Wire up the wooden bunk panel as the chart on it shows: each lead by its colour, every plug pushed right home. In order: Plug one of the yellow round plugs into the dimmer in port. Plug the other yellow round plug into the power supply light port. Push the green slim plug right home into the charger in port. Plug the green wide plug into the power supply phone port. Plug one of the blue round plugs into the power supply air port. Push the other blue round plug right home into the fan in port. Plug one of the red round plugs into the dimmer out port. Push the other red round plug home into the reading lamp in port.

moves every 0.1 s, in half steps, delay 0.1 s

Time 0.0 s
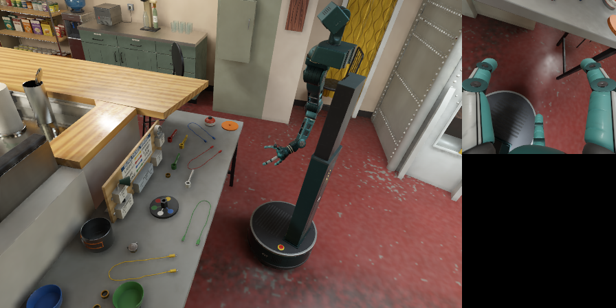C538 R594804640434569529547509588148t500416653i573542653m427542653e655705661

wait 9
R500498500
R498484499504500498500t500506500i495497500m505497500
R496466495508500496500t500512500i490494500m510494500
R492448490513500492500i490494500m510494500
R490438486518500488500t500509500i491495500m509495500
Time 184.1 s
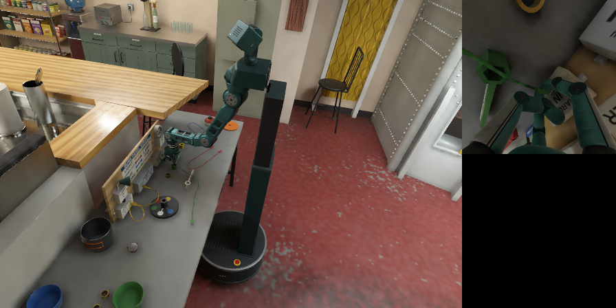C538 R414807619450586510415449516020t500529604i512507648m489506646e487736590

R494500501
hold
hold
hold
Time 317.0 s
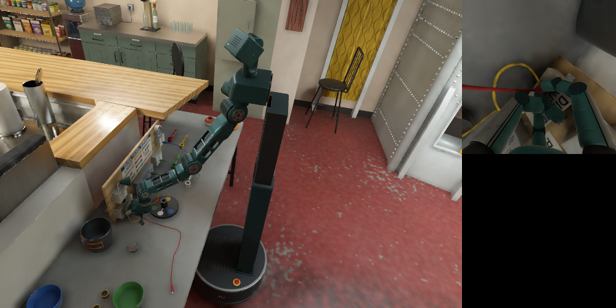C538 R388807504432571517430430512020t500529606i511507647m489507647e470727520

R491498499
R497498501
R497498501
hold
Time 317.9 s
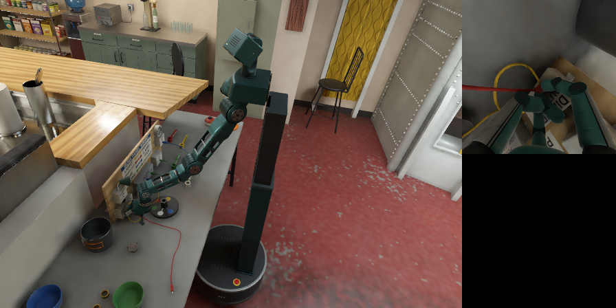C538 R388807504431571517430429512020t500529606i512507647m489507647e472728520

R496498499i507504499
Rt500499500i507504498m493504498
Rt500500501i509505503m491505503
Rt500500502i505503504m494503504
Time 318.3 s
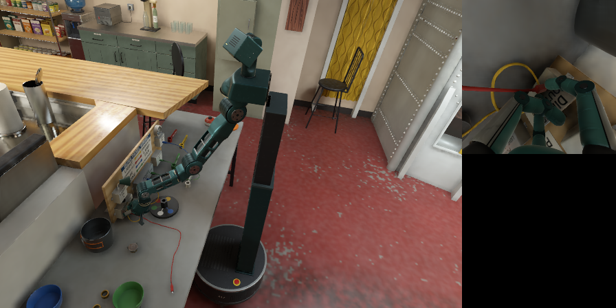C538 R388807504431571517430429512031t500529603i518511645m482510646e471728520

Ri500500503m500500503
Rt500500502i498499503m501499503
Ri500500503m500500503
hold
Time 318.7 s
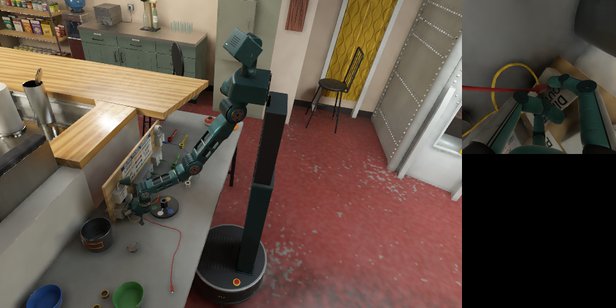C538 R388807504431571517430429512037t500529605i522513649m478513649e471728520

Ri501501502
hold
hold
R504496501
R510490499
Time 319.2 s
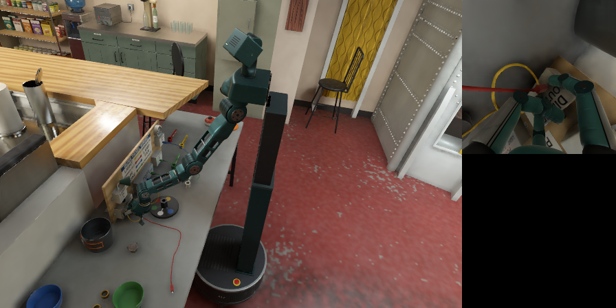C538 R388807504431571517430429512039t500529606i524514652m476514652e471728520

R519482496499498502500
R530472494501494503500
R547462490499486504500
R557452490497480508500
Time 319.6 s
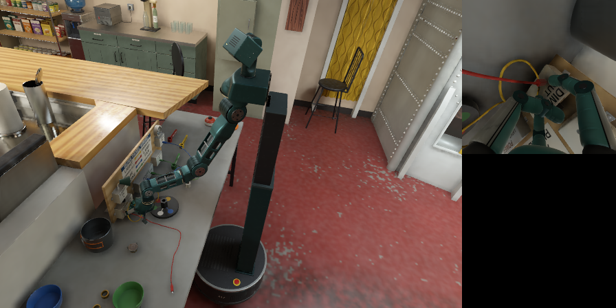C538 R393802503430570515431429510039t500529606i524514652m476514652e478732522

R560448492497470508500
R559450494497458508500
R548458496497446505500
R537466498498438503500
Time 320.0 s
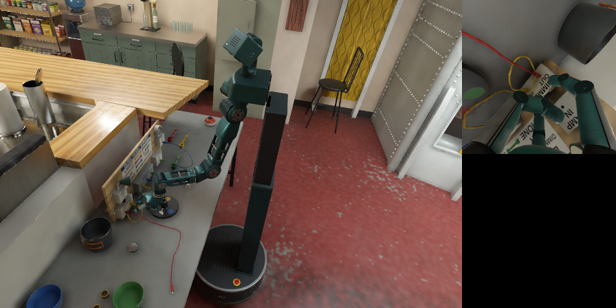C538 R405792500425566495434425495039t500529606i524514652m476514652e494740529

R524472499499438502500
R517478499499444502500
R510486499500456500500
R507492500502470501500
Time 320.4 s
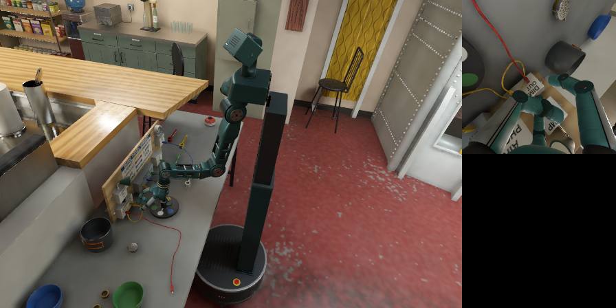C538 R410786499434565464442424469039t500529606i524514652m476514652e501742534

hold
R502498501500496500500
hold
hold
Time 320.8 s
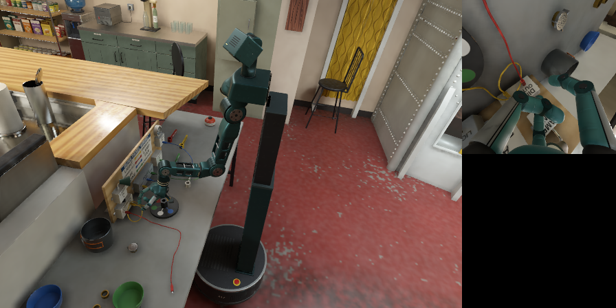C538 R411786499437566458445425464039t500529606i524514652m476514652e501742535

B500500501
B500500506
B501500516
B502500529
R499500497 B504500541
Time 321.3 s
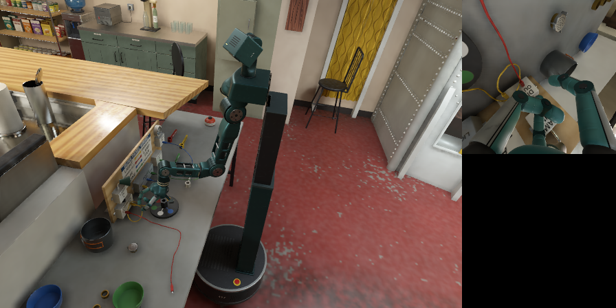C538 R412785497438566457446424463039t500529606i524514652m476514652e501742534

B504500551
R499500497 B505500560
R501500498 B505500568
B506500575
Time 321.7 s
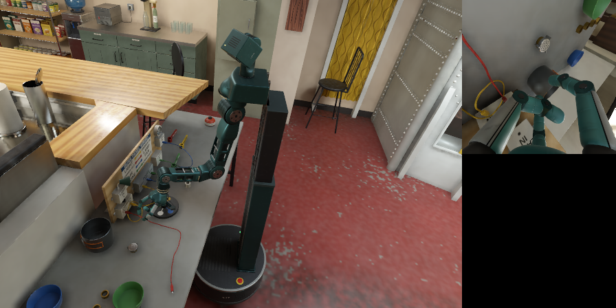C538 R417785480445566449452425456039t500529606i524514652m476514652e500742530

B506500579
B506500582
B506501583
R501500498 B506501581
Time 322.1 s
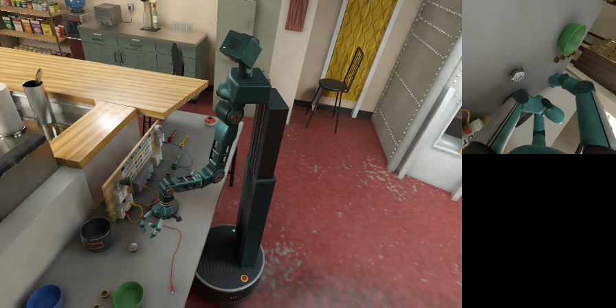C538 R430785455457566438463425446039t500529606i524514652m476514652e499742522

B506500578
R500500500 B506500573
B505500567
B505500559
